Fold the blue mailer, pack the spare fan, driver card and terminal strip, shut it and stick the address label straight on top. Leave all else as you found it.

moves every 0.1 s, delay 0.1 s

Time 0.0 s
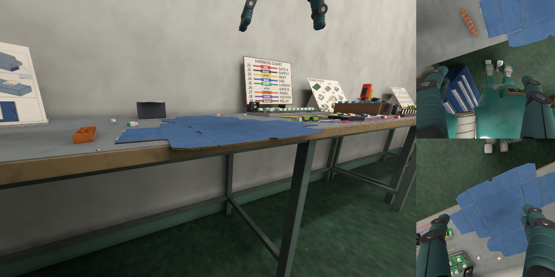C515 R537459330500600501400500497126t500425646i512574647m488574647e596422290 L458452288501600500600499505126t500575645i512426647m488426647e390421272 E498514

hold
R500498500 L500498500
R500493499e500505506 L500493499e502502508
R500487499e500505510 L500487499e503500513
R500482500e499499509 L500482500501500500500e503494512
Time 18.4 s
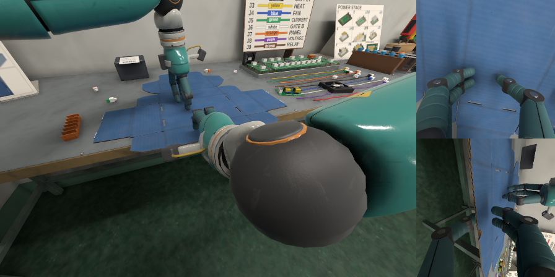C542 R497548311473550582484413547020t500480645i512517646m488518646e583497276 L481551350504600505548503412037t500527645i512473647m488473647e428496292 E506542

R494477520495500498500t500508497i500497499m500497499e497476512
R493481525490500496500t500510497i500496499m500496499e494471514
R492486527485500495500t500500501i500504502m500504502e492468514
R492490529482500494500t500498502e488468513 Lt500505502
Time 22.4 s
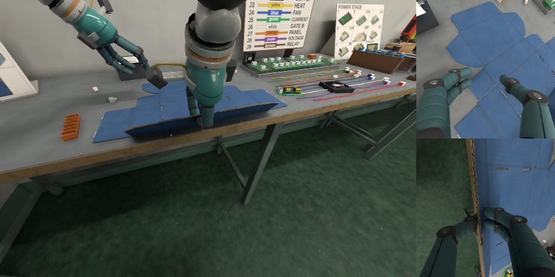C542 R495542318486590542471456585000t500488644i512503644m488503645e576475285 L445530363538579549592476468050t500534646i512467647m488467647e392504270 E506542

R507485501497500509500 L479510517497481472500e503518487
R507485501497500509500 L492516516497483471500
R507484502497500509500 L506522516497486469500
R507486502496500508500e519493494 L516528515497490470500
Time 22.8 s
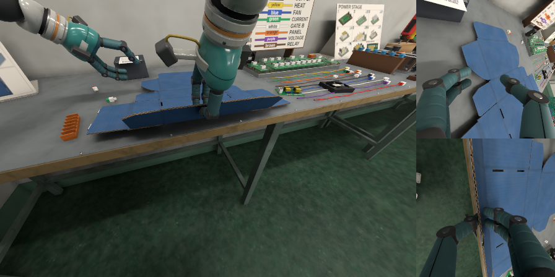C542 R497535318475589539476456587000t500488644i512502645m488503645e584473283 L436533371552562558579438495051t500535646i512467647m488466647e393511265 E506542

R505492502498500505500 L513520509498495481500
hold
R500500499499500501500 L500500500
hold
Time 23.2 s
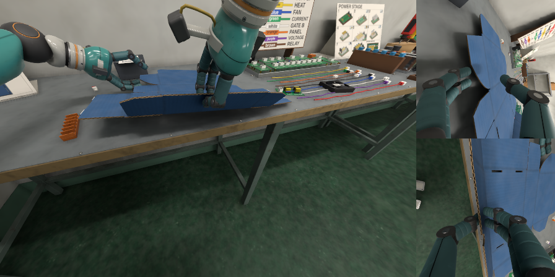C542 R499531319469588536479456588000t500488644i512502645m488503645e590471281 L441540375563547562557418504051t500535646i512467647m488466647e401518264 E506542

R500501500
hold
hold
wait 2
L507506502502500493500
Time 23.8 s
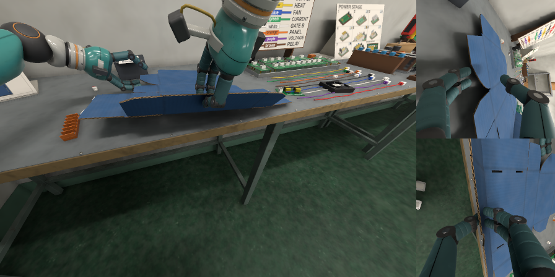C542 R499531318468588536480457588000t500488644i512502645m488503645e590471281 L441540375563547562558419503051t500535646i512467647m488466647e401518264 E506542

L515512504504501488500t500495499i500504499m500504499
L517514505504501490500t500497500i500503500m500503500
L516509506503500494500t500495499i500504499m500504499
L515507505t500487497i500510498m500510498
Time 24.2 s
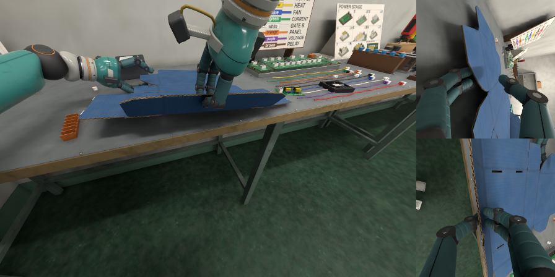C542 R499531318468588536479457588000t500488644i512502645m488503645e590471281 L446544377569535564547412499046t500532645i512469646m488469646e407522265 E506542

L514507504t500496500i500504500m500504500
L512506504t500497501i500503501m500502501
L508505503i500499501m500497501
L505504501t500494499i500505499m500502500
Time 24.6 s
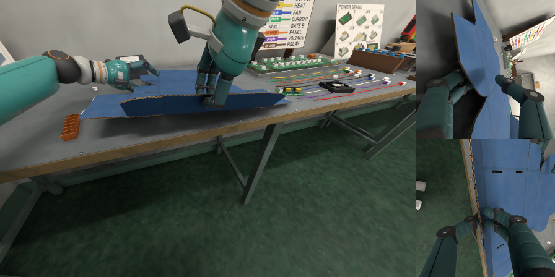C542 R499531318468588536480457588000t500488644i512502645m488503645e590471281 L451545379569534564546411498033t500526645i512474646m488478645e411522267 E506542

Lt500486496i500511498m500507499
Lt500484495i500512497m500509498
Lt500491497i500508498m500506499
Lt500508503i500497502m500495502
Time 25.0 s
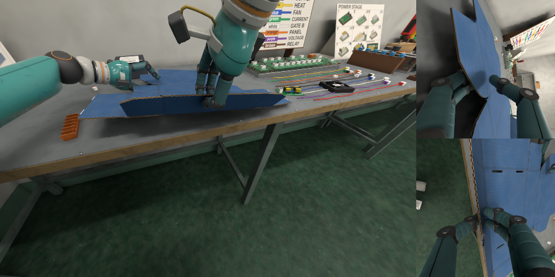C542 R499531318468588535480457588000t500488644i512502645m488503645e590471281 L452546379569535564546411499010t500511641i512484644m488486644e412522267 E506542

L500501501t500509504i500497503m500495503
L499501501t500504503i500497502m500497502
Lt500495500i500502500m500502500
Lt500490497i500506498m500507498
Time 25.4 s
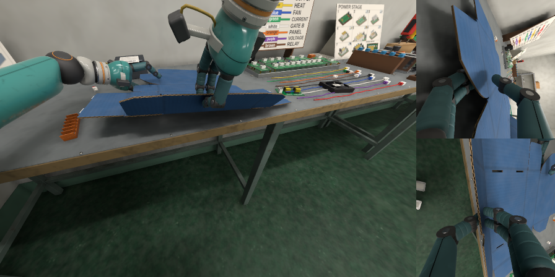C542 R499531318468588536480457588000t500488644i512502645m488503645e590471281 L452546379569535564546411499020t500519645i512481646m488482646e412522267 E506542

Lt500485494i500512496m500511496
L499500500t500488496i500510497
L499499500t500487494i500511496m500511496
Lt500493497i500509497m500505499
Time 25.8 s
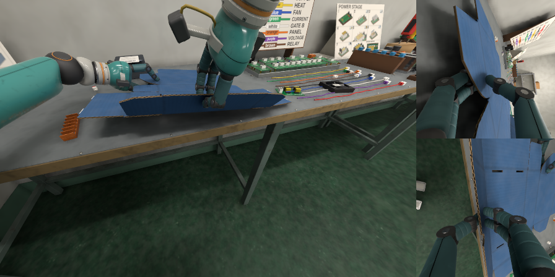C542 R499531318468588536480457588000t500488644i512502645m488503645e590471281 L452546379569535564546411499001t500507641i512487645m488492643e412522267 E506542

L498500501t500494498
Lt500496499i500507498m500501500
Lt500497500i500505499m500500501
L500500500t500498500i500504499m500499501
hold
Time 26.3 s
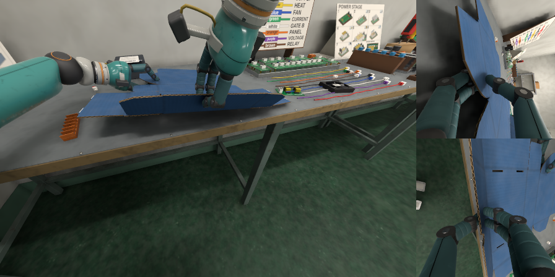C542 R499531319468588536480457588000t500488644i512502645m488503645e590471281 L451546379569535564546411499001t500508643i512487645m488493644e412522267 E506542

L499503500t500493497i500508497m500504499
L498505500t500491496i500510497m500505498
Lt500490495i500511496m500506498
Lt500490495
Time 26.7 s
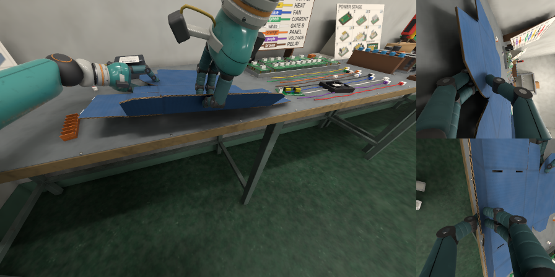C542 R499531318468588536480457588000t500488644i512502645m488503645e590471281 L451547379569534564546411499000t500507643i512488645m488494644e412522267 E506542

Li500511496
hold
Lt500489495
Ri500484490
R500501499t500520489i500485491m500484492
R500506497501500497500t500518491i500487493m500486493
R500512494502500494500t500516492i500489494m500488494
R499514493502500493500t500515493m500489495
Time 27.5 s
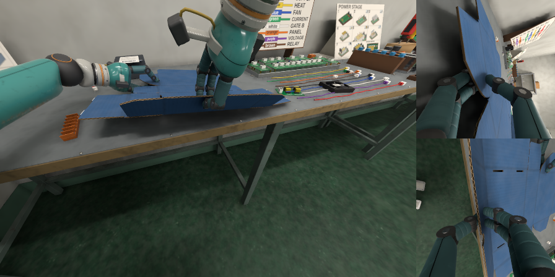C542 R499532318470588536479457588000t500488644i512502645m488503645e589472282 L451547379569535564546411499000t500507643i512488646m488494644e412522267 E506542

R499515493501499493500t500514493i500490494 L499501500
R499515494501499493500t500514494i500490495m500490496
R499514494502500493500
R498513495502500494500t500514494i500490496m500491496 L499501500
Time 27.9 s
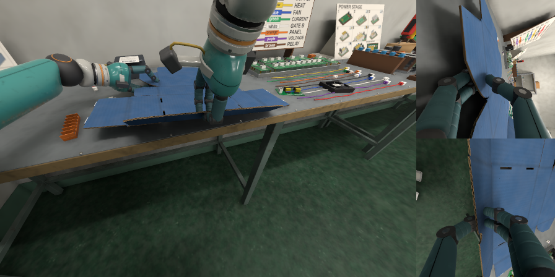C542 R498538316478590539474456586000t500487644i512504645m488503645e584474283 L451547379569535564546411499000t500507643i512489646m488494644e412522267 E506542

R497512498500500494500
R496505507494500493500t500513493 L499501500
R495496517487500493500
R493493523481500493500i500491496 Lt500489495m500507497
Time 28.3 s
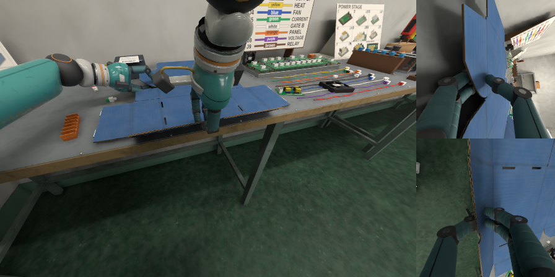C542 R497543316486591538470459586000t500487645i512503645m488504645e578475285 L451547379569535564546411499000t500507643i512489645m488493645e412522267 E506542

R491494523479500493500t500512494i500494497m500494497 L500501499
R492497521484500495500t500510496i500497499m500497499
R493500517491500497500t500507497i500498499m500498499
R495501512t500502500i500499500m500499500e486497501 L502501498
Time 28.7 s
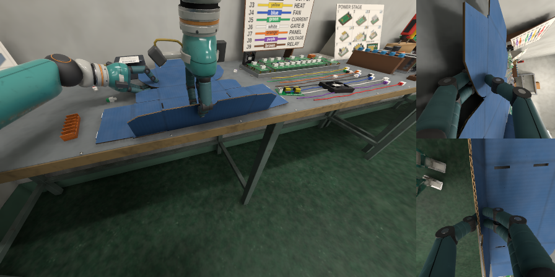C542 R495540324496599513468487594000t500487644i512502644m488502644e565471288 L450547379568535564546411499000t500506643i512489646m488492645e412522267 E506542

R496501508502500501500t500499500i500501500m500501500
R497501507505500502500t500498500i500502500m500502500 Li500511496m500509496
R497501507507500502500t500501500i500501500m500501500
R497501508510500503500t500501499i500502500m500502500 L502499498501502500500
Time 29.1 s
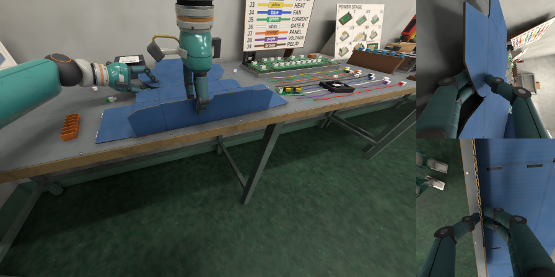C542 R493540328496599512467487594003t500483645i512502644m488503645e562471288 L450547379568535564546411499000t500506643i512489646m488492645e412522267 E506542

R496501509513500504500t500499499i500506500m500506500 L502497497503503501500
R496503510515500505500t500494499i500514501m500514501 L503495497504503501500
R496504510517500506500t500496500i500511502m500511502 L503495497504502501500
R496505508519497505500t500492500i500513502m500513502 L503495497504502501500
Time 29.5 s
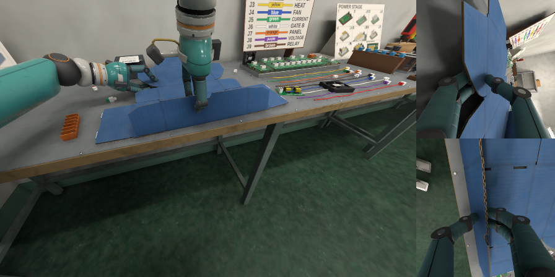C542 R492540331491595528468470590012t500478645i512508644m488508645e566471288 L450546379570533564547412494000t500506643i512489646m488492645e412522267 E506542

R495506507520494503500t500493500i500509501m500509501 L504495497504503501500
R495506504520487499500t500492501i500507501 L504495497504503501500
R495507502519481493500t500494501m500504500e502501499 L504495497503503501500
R496509501519478490500t500501501i500502500e499499500 L503497498502502501500
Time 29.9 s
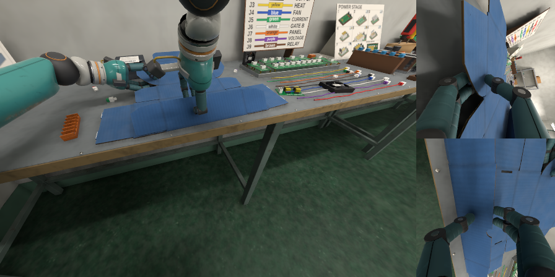C542 R490540334483584552461446575033t500471644i512521646m488521646e570473287 L451544378571531564549413488000t500506643i512489646m488492646e412523266 E506542

R497510501519478488500t500502502 Lm500512495
R498511500519478487500
R499511500519479485500t500502502i500498499 L504499500
R498512498518479484500t500502501i500497499
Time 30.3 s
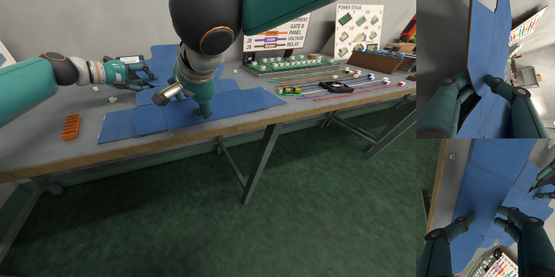C542 R488541333478572566432440543036t500473644i512530648m488523646e569471287 L450544378571530564549414486000t500505643i512490646m488490646e411523266 E506542

R499512498518480483500t500500501i500491498m500498500
R499514497518480481500t500504499i500482496m500493498e488501501
R498515495518480480500t500508498i500479496m500489497e485501502
R498514496518482481500t500509498i500483497m500489497e485503501 L504499500t500492496i500509496m500514493
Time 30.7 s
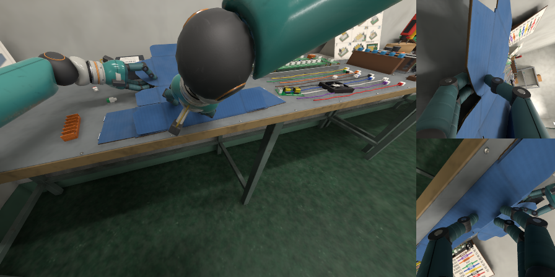C542 R488543331476559577412454507030t500479643i512531647m488521646e566471288 L450544378571530564550414486000t500505643i512490646m488490646e411523266 E506542

R499514496517484482500t500509498i500486498e485504501
R502512499510490487500t500505499m500498499e490503500
Rt500489504i500502503m500511503
Ri500504504m500512503
